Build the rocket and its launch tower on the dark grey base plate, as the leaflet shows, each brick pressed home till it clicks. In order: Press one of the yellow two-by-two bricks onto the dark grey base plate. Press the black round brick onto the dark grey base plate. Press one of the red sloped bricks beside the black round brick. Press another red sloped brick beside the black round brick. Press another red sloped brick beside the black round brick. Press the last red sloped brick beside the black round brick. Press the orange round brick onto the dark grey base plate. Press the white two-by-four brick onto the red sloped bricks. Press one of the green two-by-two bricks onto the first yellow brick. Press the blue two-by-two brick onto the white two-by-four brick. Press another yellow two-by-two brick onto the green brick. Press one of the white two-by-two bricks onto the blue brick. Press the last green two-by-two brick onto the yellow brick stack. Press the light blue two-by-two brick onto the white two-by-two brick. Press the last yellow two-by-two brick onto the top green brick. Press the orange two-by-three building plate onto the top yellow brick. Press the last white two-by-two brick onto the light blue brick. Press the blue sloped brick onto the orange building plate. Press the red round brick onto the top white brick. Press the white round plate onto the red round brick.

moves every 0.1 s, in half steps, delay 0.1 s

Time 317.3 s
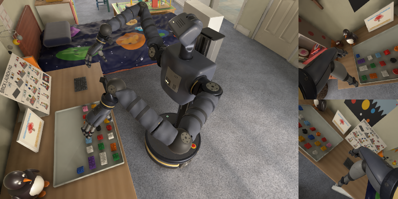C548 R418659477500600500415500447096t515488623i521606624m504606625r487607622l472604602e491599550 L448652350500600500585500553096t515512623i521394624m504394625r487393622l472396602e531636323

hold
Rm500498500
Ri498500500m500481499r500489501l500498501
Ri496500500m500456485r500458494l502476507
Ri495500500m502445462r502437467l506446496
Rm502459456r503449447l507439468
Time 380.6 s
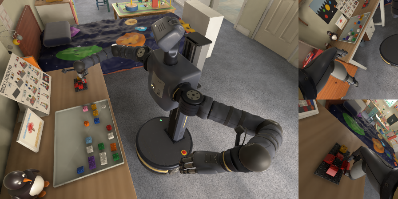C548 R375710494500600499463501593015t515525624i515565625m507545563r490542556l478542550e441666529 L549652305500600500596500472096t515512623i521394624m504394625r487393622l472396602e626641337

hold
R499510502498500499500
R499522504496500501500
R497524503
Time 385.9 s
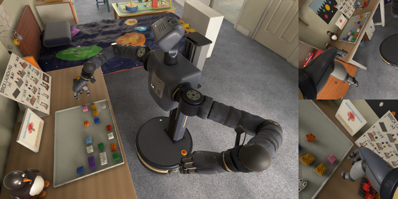C548 R391702440501600500417501444031t515515624i515579625m506544574r490540566l479539560e440664529 L549652305500600500596500472096t515512623i521394624m504394625r487393622l472396602e626641337

R512498464500462500500
R513500462500464500500
R511500461500464500500
R511500461500462500500
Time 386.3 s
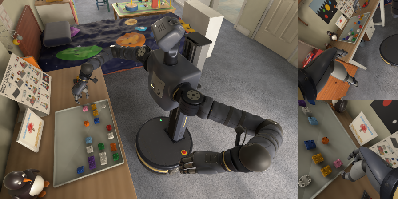C548 R394702432500600501436501423031t515515624i515579625m506544574r490540566l479539560e438666525 L549652305500600500596500472096t515512623i521394624m504394625r487393622l472396602e626641337

R511500461500462500500
R511500461498462499500
R513500460498462499500
R513500460500464500500e482504466
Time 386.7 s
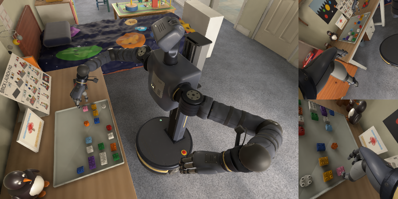C548 R396702424500600501460501408031t515515624i515579625m506544574r490540566l479539560e434668519 L549652305500600500596500472096t515512623i521394624m504394625r487393622l472396602e626641337

R511500460500464500500
R511500460500462500500
R512500458500462500500
R513502456500462500500
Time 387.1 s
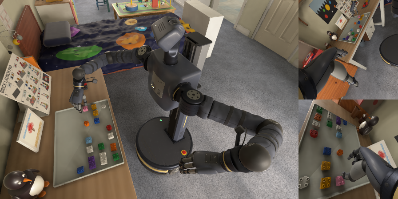C548 R399702415500600501488501401031t515515624i515579625m506544574r490540566l479539560e430670511 L549652305500600500596500472096t515512623i521394624m504394625r487393622l472396602e626641337

R515504454500464500500
R515506454500464500500
R513508454498462499500
R513514456498464499500
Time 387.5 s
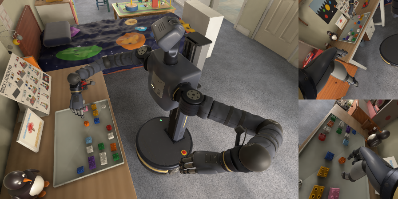C548 R402703405500600501516501401031t515515624i515579625m506544574r490540566l479539560e426672500 L549652305500600500596500472096t515512623i521394624m504394625r487393622l472396602e626641337

R513520460499468502500
R509526473499478502500
R503530486500488500500
R501520496
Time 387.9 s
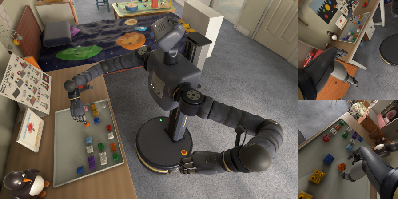C548 R404708398500600500536500407031t515515624i515579625m506544574r490540566l479539560e425674489 L549652305500600500596500472096t515512623i521394624m504394625r487393622l472396602e626641337

hold
R500500500
hold
R500502500t500504500i500496500
R498514499t500505500i500495500
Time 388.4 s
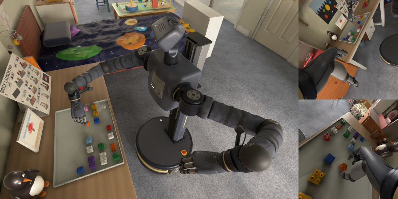C548 R404709397500600500537500407031t515515624i515579625m506544574r490540566l479539560e425676488 L549652305500600500596500472096t515512623i521394624m504394625r487393622l472396602e626641337

R498526499
R498528499t500504500i500496500
R499524502t500503500i500496500
R499516502t500503500i500496500
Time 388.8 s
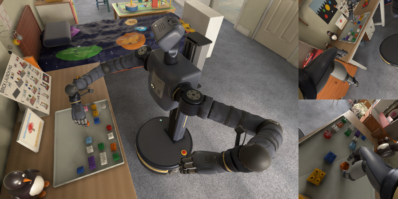C548 R404714397500600500537500407023t515520624i515573625m506544574r490540566l479539560e426677488 L549652305500600500596500472096t515512623i521394624m504394625r487393622l472396602e626641337

R500510500t500503500i500496500
R500506500t500503500i500496500
Rt500503500i500496500
R500500500t500503500i500496500
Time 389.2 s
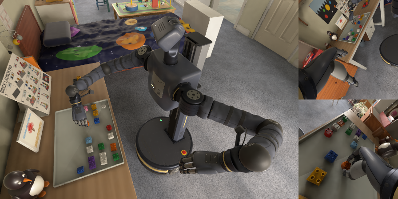C548 R404716397500600500537500407018t515523624i515569625m507544574r490540566l479539560e426678488 L549652305500600500596500472096t515512623i521394624m504394625r487393622l472396602e626641337

Rt499500500i500499500
Rt501513497i502487496m500500499r500500499l500500499
Rt502526492i504474491m500500497r500500497l500500497
R500496500t504535486i506467485l501500497
R499474502m500500497r500500497
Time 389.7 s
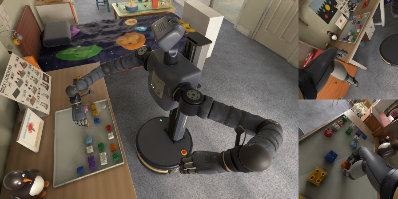C548 R404716397500600500537500407015t515525624i516566625m507544573r490540564l479539558e426678488 L549652305500600500596500472096t515512623i521394624m504394625r487393622l472396602e626641337

R497448508t504535486i506467485m500500497r500500497l501501497
R490436535m500500497
R482440566m500500497r500500497l500500498
R474460590m500500497r500500497l500500498e505472567
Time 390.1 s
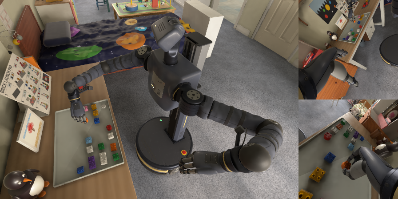C548 R403707400499600500537501407014t515526624i515566625m507544569r491540561l479540555e425675491 L549652305500600500596500472096t515512623i521394624m504394625r487393622l472396602e626641337

R470480602e513476574
R469494606m500500497r499501498l500501498e520482572
R469500604e525484570
R471502606
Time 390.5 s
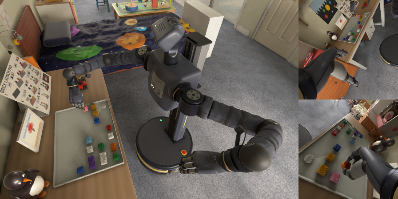C548 R397702421499600500536500407014t515526624i516566625m507544566r490540558l479540553e428670506 L549652305500600500596500472096t515512623i521394624m504394625r487393622l472396602e626641337

R469500606m500501498r500501499l500501499
R469500606
R469500606
R471500606r500501499
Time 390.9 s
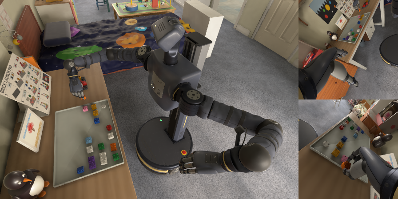C548 R390702444500600500536500407014t515526624i516566625m507545563r490542557l478541551e433666519 L549652305500600500596500472096t515512623i521394624m504394625r487393622l472396602e626641337

R471500606
R469500606
R469500606
R469500606
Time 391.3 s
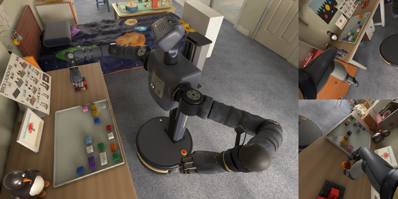C548 R383702467500600500536500407014t515526624i516566625m507545563r490542556l478541551e438662527 L549652305500600500596500472096t515512623i521394624m504394625r487393622l472396602e626641337

R471500606e504480512
R471502604502498501500
R469504604
R471516598
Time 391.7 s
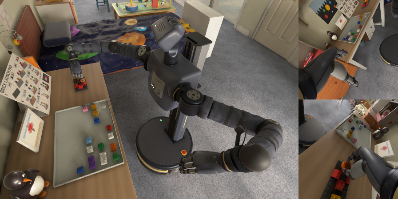C548 R376702490500600500537500407014t515526624i516566625m507545563r490542556l478541551e439659530 L549652305500600500596500472096t515512623i521394624m504394625r487393622l472396602e626641337

R473526588
R483534558
R494536525
R498524506
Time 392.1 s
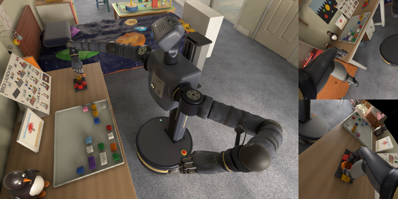C548 R371707508500600499537500407014t515526624i516566625m507545563r490542556l478541551e436659525 L549652305500600500596500472096t515512623i521394624m504394625r487393622l472396602e626641337

hold
hold
R500500500502500501500
R500500500
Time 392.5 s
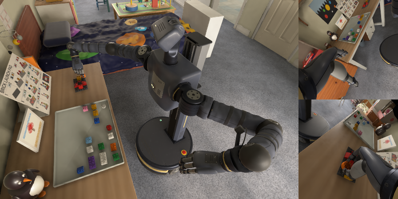C548 R371710509500600500537500407014t515526624i516566625m507545563r490542556l478541551e435660525 L549652305500600500596500472096t515512623i521394624m504394625r487393622l472396602e626641337

hold
hold
hold
R494510498
R489520496498498499500
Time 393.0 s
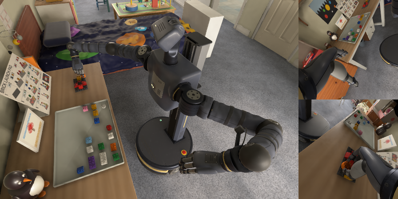C548 R371710509499600501537501407014t515526624i516566625m507545563r490542556l478541551e435660525 L549652305500600500596500472096t515512623i521394624m504394625r487393622l472396602e626641337

R489524494
R494522498
R498516499
R500510500
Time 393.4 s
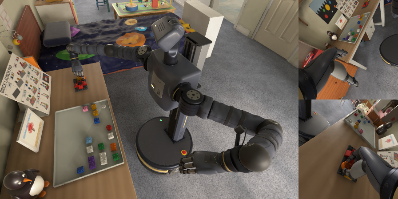C548 R369714508500600500538500408014t515526624i516566625m507545563r490542556l478541551e433661520 L549652305500600500596500472096t515512623i521394624m504394625r487393622l472396602e626641337

R500512500
R498514499
R500520500
R500524500
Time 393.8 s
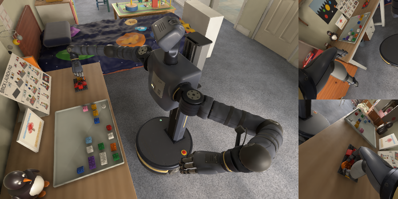C548 R369716508499600500538500407014t515526624i516566625m507545563r490542556l478541551e432662519 L550652305500600500596501472096t515512623i521394624m504394625r487393622l472396602e626641337

R498522499
hold
hold
hold
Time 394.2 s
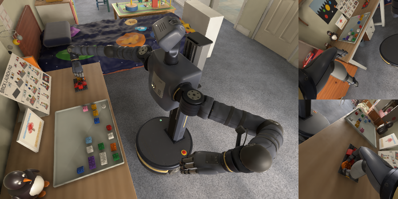C548 R369717508499600500538500407014t515526624i516566625m507545563r490542556l478541551e432662519 L550652305499600500596501472096t515512623i521394624m504394625r487393622l472396602e626641337

R500512500t501518495i502482495
R500506500t499500500i500499500
R498504499t500499500i500501500
R498502499t500498500i500502500
Rt500497500i500503500
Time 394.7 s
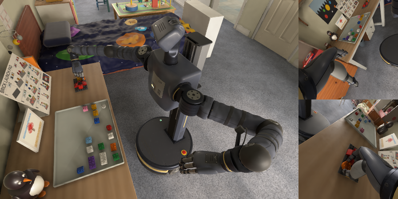C548 R369717508499600500538500408017t515524624i515568625m507545563r490542556l478541551e432662519 L549652305500600500596500472096t515512623i521394624m504394625r487393622l472396602e626641337

R500500500t500492500i500508500m500499503r500499502l500499502
Rt500490500i500511500m500499506r500497503l501497503
R500492500t500494500i500507500r500499506l500498505
R500472500m500500506r500499504
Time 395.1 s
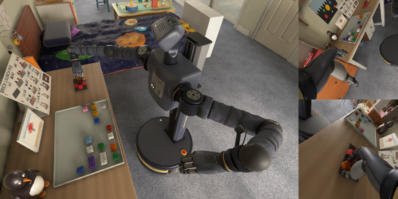C548 R369717508500600500538500408027t515517624i515575625m507544566r490541558l478540553e432662519 L549652305500600500596500472096t515512623i521394624m504394625r487393622l472396602e626641337

R504450495500502500500m499500506r500500503l500500502
R513438468500508500500r500500502l501500502
R523440442500516500500r500500502e540482558
R535460421500522500500m500500501r500500502e545484560
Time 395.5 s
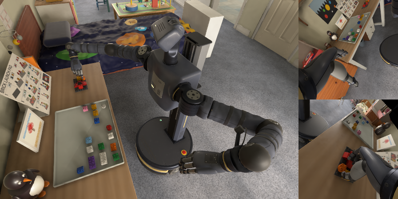C548 R370708506499600500536501407031t515515624i515578625m506543573r490540562l478539557e435660524 L549652305500600500596500472096t515512623i521394624m504394625r487393622l472396602e626641337

R542480406500524500500r500500502l500500502
R543492398498524499500r500500502
R543498398496526499500
R543500398498528499500
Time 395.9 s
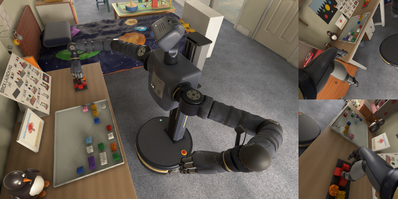C548 R378702487499600502520502402031t515515624i515578625m506543574r490540565l479539559e443657534 L549652305500600500596500472096t515512623i521394624m504394625r487393622l472396602e626641337

R544500401498528499500
R542502400497528501500
R542502400497528501500
R542500400498528499500
